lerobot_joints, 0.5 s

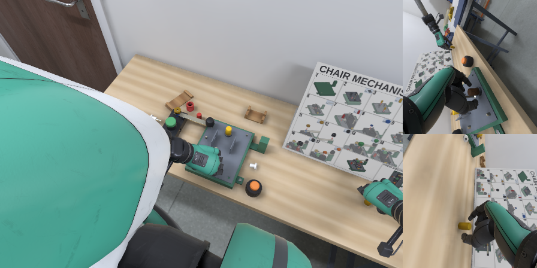R joints 45 70 -83 64 158 -27 -132, 476 -498 852, 41 -23 -88, 50 87 0, 23, tips 15 21 124, 15 73 125, 6 43 75, -10 40 66, -21 39 60. L joints 27 35 -69 108 30 -41 -31, 372 -26 874, 47 0 -88, -1 100 0, 23, tips 15 -20 124, 15 -73 126, 6 -44 74, -10 -40 66, -22 -39 60. Torso joints 399. Base. Camera 9 -166 1664, 49 23 -84, 41 -91 -1
{"right_j1.pos": 45.3, "right_j2.pos": 69.8, "right_j3.pos": -83.0, "right_j4.pos": 63.8, "right_j5.pos": 158.1, "right_j6.pos": -27.3, "right_j7.pos": -131.7, "right_grip.pos": 24, "right_thumb_x.pos": 14.7, "right_thumb_y.pos": 20.7, "right_thumb_z.pos": 124.5, "right_index_x.pos": 15.1, "right_index_y.pos": 73.2, "right_index_z.pos": 125.4, "right_middle_x.pos": 6.3, "right_middle_y.pos": 43.3, "right_middle_z.pos": 74.6, "right_ring_x.pos": -9.7, "right_ring_y.pos": 40.2, "right_ring_z.pos": 66.3, "right_little_x.pos": -21.3, "right_little_y.pos": 39.2, "right_little_z.pos": 59.9, "left_j1.pos": 27.5, "left_j2.pos": 34.8, "left_j3.pos": -68.6, "left_j4.pos": 107.6, "left_j5.pos": 29.9, "left_j6.pos": -41.1, "left_j7.pos": -30.7, "left_grip.pos": 24, "left_thumb_x.pos": 14.6, "left_thumb_y.pos": -20.1, "left_thumb_z.pos": 124.1, "left_index_x.pos": 15.0, "left_index_y.pos": -73.4, "left_index_z.pos": 125.8, "left_middle_x.pos": 6.3, "left_middle_y.pos": -43.6, "left_middle_z.pos": 74.3, "left_ring_x.pos": -9.9, "left_ring_y.pos": -40.3, "left_ring_z.pos": 66.3, "left_little_x.pos": -21.7, "left_little_y.pos": -39.1, "left_little_z.pos": 59.7, "t1.pos": 398.7, "forward.pos": 0.0, "left.pos": 0.0, "turn_left.pos": 0.0}

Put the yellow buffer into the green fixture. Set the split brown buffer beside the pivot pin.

{"right_j1.pos": 45.1, "right_j2.pos": 69.9, "right_j3.pos": -82.8, "right_j4.pos": 64.0, "right_j5.pos": 158.2, "right_j6.pos": -27.3, "right_j7.pos": -131.9, "right_grip.pos": 14, "right_thumb_x.pos": 14.7, "right_thumb_y.pos": 26.7, "right_thumb_z.pos": 124.4, "right_index_x.pos": 15.2, "right_index_y.pos": 66.8, "right_index_z.pos": 125.5, "right_middle_x.pos": 6.2, "right_middle_y.pos": 43.3, "right_middle_z.pos": 74.6, "right_ring_x.pos": -9.8, "right_ring_y.pos": 39.5, "right_ring_z.pos": 66.2, "right_little_x.pos": -21.1, "right_little_y.pos": 39.2, "right_little_z.pos": 60.1, "left_j1.pos": 27.4, "left_j2.pos": 34.8, "left_j3.pos": -68.6, "left_j4.pos": 107.6, "left_j5.pos": 29.9, "left_j6.pos": -41.0, "left_j7.pos": -30.7, "left_grip.pos": 16, "left_thumb_x.pos": 14.6, "left_thumb_y.pos": -25.1, "left_thumb_z.pos": 124.1, "left_index_x.pos": 15.0, "left_index_y.pos": -66.5, "left_index_z.pos": 125.2, "left_middle_x.pos": 6.7, "left_middle_y.pos": -43.7, "left_middle_z.pos": 74.1, "left_ring_x.pos": -9.9, "left_ring_y.pos": -40.4, "left_ring_z.pos": 66.3, "left_little_x.pos": -21.5, "left_little_y.pos": -39.1, "left_little_z.pos": 59.8, "t1.pos": 398.7, "forward.pos": 0.1, "left.pos": 0.0, "turn_left.pos": 0.0}
